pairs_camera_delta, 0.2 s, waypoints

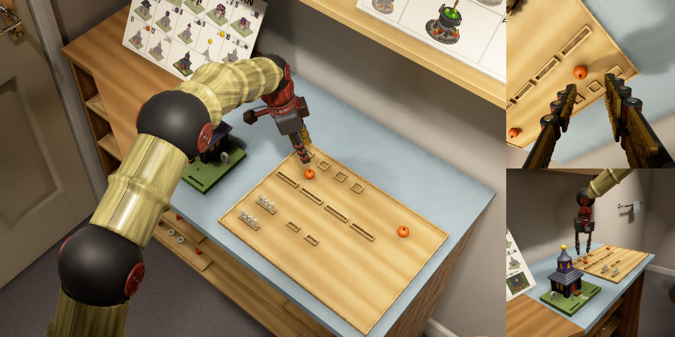R 118 -48 1549, 30 53 79, -14 -80 59, 39. Base. Camera 1305, 0 -61 -80

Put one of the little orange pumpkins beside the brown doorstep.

position x=+14 y=+32 z=+14 rotation rx=-0.3 ry=+0.3 rz=-0.2 | base forward=+0 left=+0 turn_left=+0.0
